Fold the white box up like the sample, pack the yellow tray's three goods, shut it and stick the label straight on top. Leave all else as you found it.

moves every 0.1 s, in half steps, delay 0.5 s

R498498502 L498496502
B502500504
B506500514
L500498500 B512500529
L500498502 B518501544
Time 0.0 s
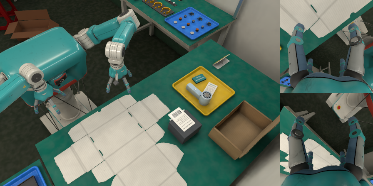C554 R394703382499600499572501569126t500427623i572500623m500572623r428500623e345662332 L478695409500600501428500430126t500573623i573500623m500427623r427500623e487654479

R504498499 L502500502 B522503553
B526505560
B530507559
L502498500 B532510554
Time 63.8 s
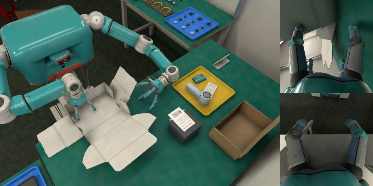C554 R423731393501600498599499489119t500434623i566500623m500566623r434500623e362673356 L503716399422516440477582552126t500573623i573500623m500428623r427500623e507707491

L468470525455492473500
L470464541451492473500
L467464544454494481500i500500499
Ri501500501 L465470546463496484500
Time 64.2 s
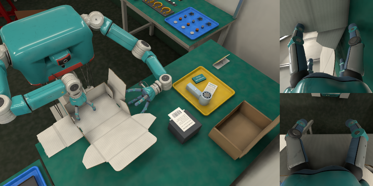C554 R424731393501600498599499489119t500434623i566500623m500566623r434500623e362673356 L492716390419511443473579554126t500573623i573500623m500428623r427500623e503710485

L463476544473500486500
L461486535489510494500
Rr508500503 L461496522507520503500i501500500
Ri499500500 L463506508530520511500r504500502e512478488
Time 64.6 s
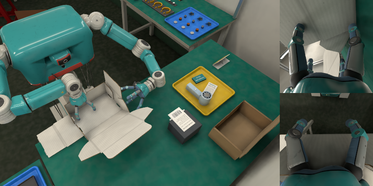C554 R424731393501600498599499489119t500434623i566500623m500566623r434500623e362673356 L485710395423506437486595526126t500573623i572500623m500428623r427500623e503717498

L469512499547514513500t500498500i497500501m500502500r506500502e520464485
Ri499500500 L477514496549506502500t500499500i499500501m500501500r506500502
L482514491547500490500t500498500i499500501m500502500r506500502
L484512488545496481500t500493502i489500503m500511504r515500505
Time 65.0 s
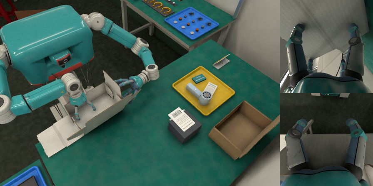C554 R424731393501600497599499489119t500434623i567500624m500566623r434500623e362673356 L477706404421502439493599513126t500573623i572500623m500427623r424500622e502719504

Ri499500499 L486512488541492477500t500484504i474500505m500526506r528500507
Rr507500502 L484514488532488473500t500472504i455500502m500546504r548500505
L482514487523484466500t500462501i442500493m500559494r562500497
Ri501500500 L479518485516484461500t500465499i448500490m500546490r557500493
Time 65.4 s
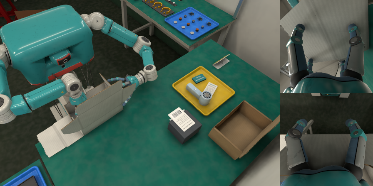C554 R424731393501600498599499489119t500434623i566500624m500566623r434500624e362672356 L472709404417516447490590542126t500572623i572500623m500427623r424500621e507710502

Ri501500500 L475522486514488461500t500464495i459500477m500530480r557500479
Ri501500500 L475526486511490466500t500466490i485500488m500504491r545500483e506458477
L480528489503490471500t500479495i500500497m500491500r529500492
Rr508500501 L487526496489486483500t500495501i505500505m500494506r508500501
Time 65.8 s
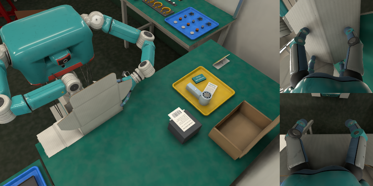C554 R424731393500600498599499489119t500434623i565500623m500566623r434500624e362672356 L470711401427544448502578562087t500560627i548500628m500459629r440500626e512698499

L492522503479478493500t500499503i499500508m500506506r502500502
Rr507500501 L494520511473472498500t500500503i500500506m500507503r501500502
L492520515474470500500t500498502i498500503m500507501
L489518518484472501500t500499501i500500501m500503499r503500500
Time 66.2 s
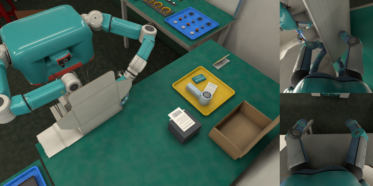C554 R423731393501600498599499489119t500434623i566500623m500566623r434500624e362672356 L469714399448567447519569569043t500549624i513500616m500493614r453500625e514687496

L485514521496474499500t500500501i501500500m500502498r504500501
Rr507500502 L483514519510478496500t500502501i504500499m500501497r502500501
L484512515519484495500t500499501i500500499m500506496r502500500
L487508510527486494500t500497501m500508496r504500499
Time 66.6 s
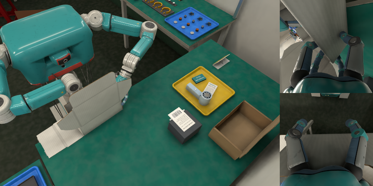C554 R423731393501600499599499489119t500434623i566500623m500566623r434500623e362673356 L470716400463562431516578561046t500550626i515500623m500491622r448500627e515688505

Ri501500501 L489504508531488491500t500495500i496500499m500511496r507500498
Rr506500503 L491504508537492490500t500495499i496500499m500513495r507500498
L493504505541494491500t500503496m500503499r486500497
L494504503545494491500t500501497i494500497m500505497r490500499
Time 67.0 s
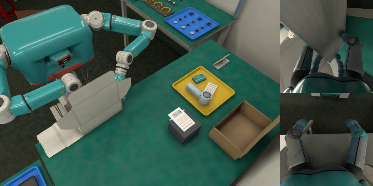C554 R423731393501600498599499489119t500434623i566500623m500566623r434500623e362673356 L468717404477564427510577564052t500552627i518500624m500487623r451500628e515689504

Ri499500500 L496502501547494490500r493500499
L496500501547496488500t500497499i503500499m500497499r502500499
L494500503547498488500t500497499i503500501m500497501r498500498
Rr505500501 L494502503547498490500t500489499i504500502r506500498
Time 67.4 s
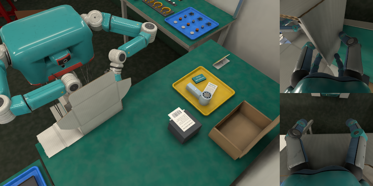C554 R423731393501600498599499489119t500434623i567500624m500566623r434500623e362672356 L465718405486581442510559580044t500547627i515500623m500490622r458500626e514684492

Ri500500499 L496502501541496491500i503500501m500498501r510500499
L498500500525498494500t500495500i502500501r512500500
Ri500500499 Lt500497500i513500501m500488501r510500500
Lt500499500i522500500m500471499r505500500
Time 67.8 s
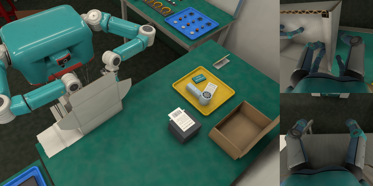C554 R423731393501600498599499489119t500434623i566500624m500566623r435500624e362672356 L464719406494596471510529595046t500548624i513500621m500488622r449500624e509677476

Rr505500501 Li519500500m500469497
Li513500499m500479497
Lt500498500i501500500m500501500r503500500
L500502502504500499500t500495500i501500500m500504501r505500500
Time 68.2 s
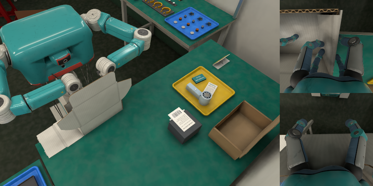C554 R423731393501600498599499489119t500434623i566500623m500566623r435500624e362672356 L463720407499600495510505599042t500539623i517500623m500484623r459500623e505675467

L502506502508500497500t500497499i496500499r505500499
L503510504508500497500t500495499i491500498m500506500r508500498
L505512505r507500498
Ri501500501r504500502 L507512505t500496499i491500498m500506499r507500498
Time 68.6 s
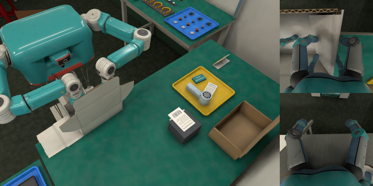C554 R423731393501600498599499489119t500434623i566500623m500566623r434500623e362673356 L463720407499600495510505599069t500538623i537500623m500456621r462500623e505675467

L507512503t500498499i494500499m500503499r504500499
L507510503t500500499i496500500m500501500r501500500
Lt500501500i497500500m500499500
Ri499500500r504500501 Lt500500501i496500499m500501500r501500500
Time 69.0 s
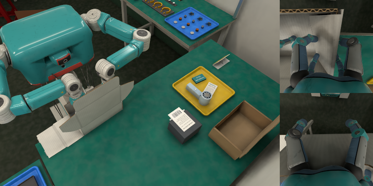C554 R423731393501600498599499489119t500434623i566500623m500566623r434500623e362673356 L464721408500600500509500600057t500533622i534500622m500463623r467500622e504675466

L500500500t500498500i495500499m500502500r502500500
R500498500500500500500 L500498500t500497499i494500498m500504499r504500499
Lt500497499i492500498m500505499r505500499
Rr501500500 Lt500497499i492500498m500505499r505500499
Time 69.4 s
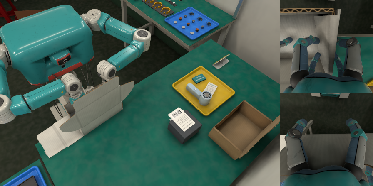C554 R423731393501600498599499489119t500434623i567500624m500566623r434500624e362672356 L465724408500600500509500600051t500531621i531500622m500467622r471500621e505676467

Rr497500499 Lt500491498i486500496m500511497r511500497
Ri500500499 Lt500490498i486500496m500511497r513500496
Lt500491498i485500495m500510497r515500495
Lt500491497i484500494m500509497r516500494
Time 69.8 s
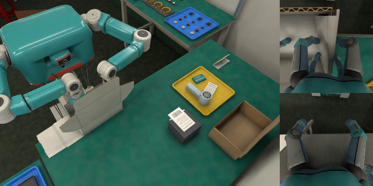C554 R424731393501600497599499490119t500434623i566500624m500566623r437500624e362672356 L465724408500600500509500600046t500529621i528500621m500470621r474500621e505676467

R498506500502500502500 Lt500491497i483500494m500510497r517500494
R494514503504500501500 Lt500490497i482500493m500511496r518500493
R494514503504500501500 Lt500489496i480500491m500512495r519500492
L496500501t500488495i479500490m500513494r520500490
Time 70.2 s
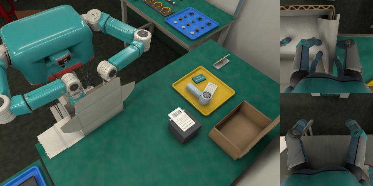C554 R424731393501600498599499489119t500434623i566500623m500566623r435500623e362672356 L465724408500600500509500600033t500523621i524500621m500477620r476500621e505676468

R496514499 Lt500488494i478500489m500514494r521500490
Ri500500501 Lt500487494m500514494r522500489
Rr502500501
Ri500500501 Lt500489495i484500492m500509496r519500491
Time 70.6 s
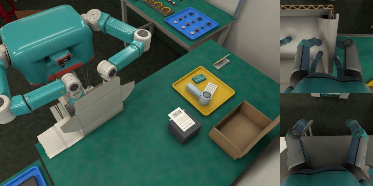C554 R423731393501600499599499490119t500434623i566500623m500566623r433500622e362673356 L465723408500600499509501600032t500523621i523500622m500478620r477500621e505676468

Rr503500501 Lt500492496i488500494m500504498r515500493
Lt500494497i492500496m499500500r512500495
Rr503500502 Lt500491496i489500495m499504499r517500492
L498498498t500483491i478500487m499515492r527500484
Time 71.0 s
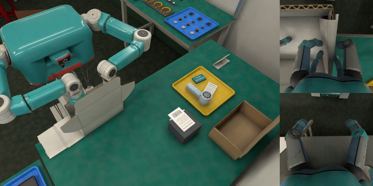C554 R423731393501600498599499490119t500434623i566500623m500566623r433500622e362673356 L465724409500600500509500600026t500521621i519500620m500482619r478500621e505676468

Rr504500502 Lt500482490i477501486m499516491r528501483
Ri500500499 L498498498500500502500i477501485m499517491r528501482
L497496496t500482490i477501485m499517490r529501481
L495494497500500500500t500482490i480501487m499514492r528501481
Rr505500502 L498494498i478500485m500517489r527500482
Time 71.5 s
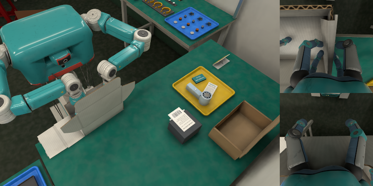C554 R423731393501600498599499490119t500434623i566500624m500566623r433500623e362673356 L465724409500600500509500600024t500520620i518500620m500483619r479500621e505676468

Lt500483490i477500484r527500481
Rr506500502 L500496498498498500500t500483489m500518488
Rr506500501 L500496500i477500483
Rm500499501 L502496500
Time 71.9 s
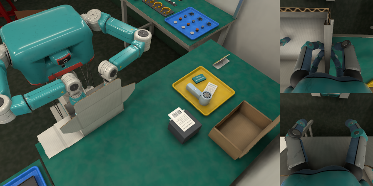C554 R423731393501600498599499490120t500434623i566500623m500567623r432500623e362673356 L466724409500600500509500600012t500514619i511500617m500489616r485500619e505676468

Rr507500501
Rm500498501
Rr507500502
hold
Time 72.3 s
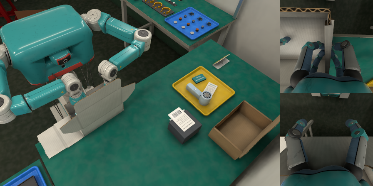C554 R423731393501600498599499490120t500434623i566500623m500567623r432500623e362673356 L466724409500600499508501600012t500514619i510500618m500489617r485500620e506676469

Ri501500501
Rr508500503
Lt500486491i481500486m500514490r524500484
Ri499500500r509500503 L500502500t500491495i487500492m500508495r517500490
Rm500497500r509500502 L500506500t500494497i492500495m500503498r512500493
L500518500t500497498i496500498m500499500r509500496
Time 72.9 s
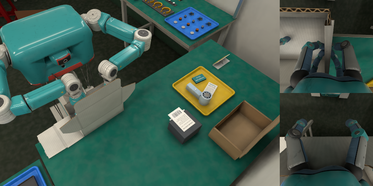C554 R423731393501600498599499490120t500434623i567500623m500567623r432500623e362673356 L466724409500600499508501600012t500514619i510500618m500489617r485500620e506676469

Rr509500502 L500530500t500498500i498500500m500497502r505500498
Rm500498501r509500502 L498540500t500500501i500500501m500495503r503500500
L498542500t500501501i501500501r500500501
L498532500t500502500r498500501
Rm500499501 L498524500t500501500m500496501
L498524502t500498500i498500500m500498501r501500500
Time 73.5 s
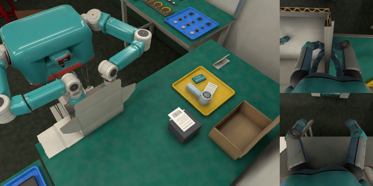C554 R423731393501600498599499490118t500434623i566500623m500566623r433500623e362673356 L466725409500600499508501600014t500515619i511500618m500488617r486500619e506677469

Rr510500502 L498524502t500498501i500500501r503500500
Lt500499501
Rm500499500 Lt500499500
hold
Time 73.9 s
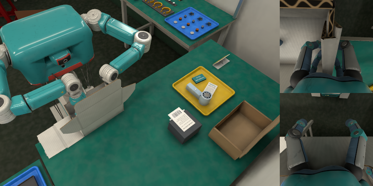C554 R423731393501600498599499490118t500434623i566500623m500565623r433500623e362673356 L466731409500600499508501600020t500517620i513500619m500483620r485500620e506680469

hold
R496502501 Lr502500500
R494486503
R495456505m500501500
R496426503t500504500i496500500m500496500r503500500
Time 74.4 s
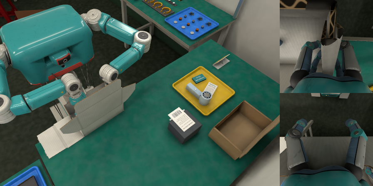C554 R423731393501600498599499489118t500434623i566500623m500566623r434500623e362673356 L466731409500600499508501600022t500516621i513500620m500482620r485500621e505680469

R495412497502500500500t500505500r498500499
R492410489502498500500i496500500m500496500r500500499
R486420478503494495500t500503500i496500500m500496500r500500499
R478434465504486489500t500503500i496500500m500496500r502500499
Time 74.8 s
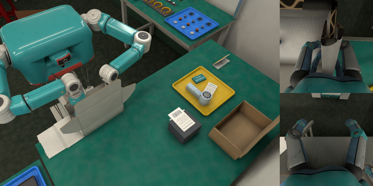C554 R422729393500600499599500489118t500434623i566500623m500565623r441500625e362671356 L466731409500600499508501600022t500516621i513500620m500482620r485500621e506680469

R458458450507472479500t500503500i496500500m500496500r503500500
R440482441509460468500t500507500i492500500m500496500r504500500e371518464
R429500434512452462500t500508500i496500500m500496500r504500500e341532471
R426504433511448458500i493500500m500492500r504500500
